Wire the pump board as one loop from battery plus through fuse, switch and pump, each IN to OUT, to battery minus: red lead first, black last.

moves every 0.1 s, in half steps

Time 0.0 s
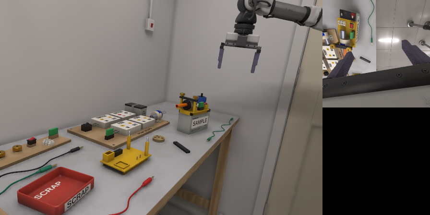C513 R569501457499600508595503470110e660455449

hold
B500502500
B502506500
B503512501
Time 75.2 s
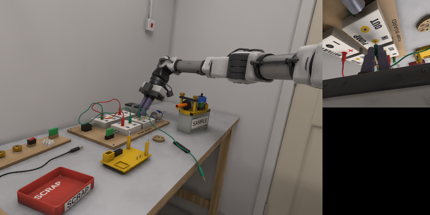C513 R482555464461585465570503429009e560498413

hold
R502504501
hold
R500506500
R500514500
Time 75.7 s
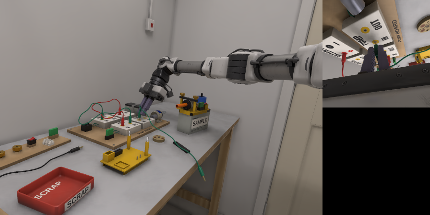C513 R482556464461585465570503429009e560499413

R500524500
R500530500
R502530501
R500528500
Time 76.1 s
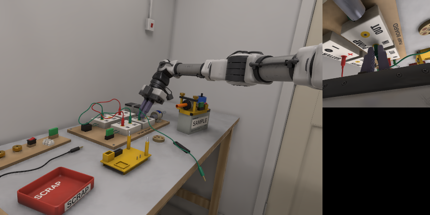C513 R482558464460585464570503429009e559500412

hold
hold
R500510500
R500498500
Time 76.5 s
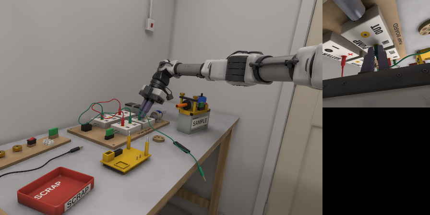C513 R482558464461585464570503429009e559500412

R500494500
hold
hold
R500496500500500500514
R500498500
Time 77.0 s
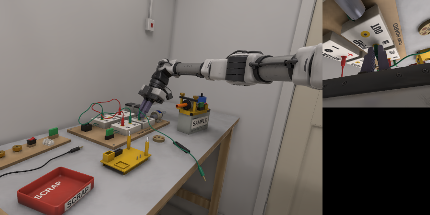C513 R482558464462586465570502429009e559500412

hold
hold
hold
hold
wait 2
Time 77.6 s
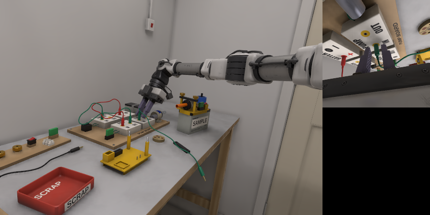C513 R482558464462585465570502429023e559500412

R506494502
R510482508500500500513
R514462514
R517444517
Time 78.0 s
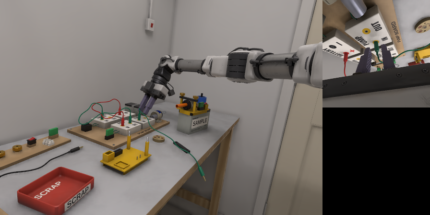C513 R484554465462585465570502429023e560498413

R515420516
R511402511
R510396495
R514402480500496500500
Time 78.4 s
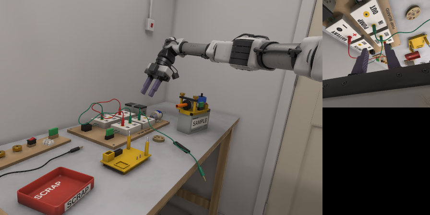C513 R487533466462586465571503429036e561488413

R526430461501484498500
R536464445503470497500
R538492444506454496500
R535506453506444496500
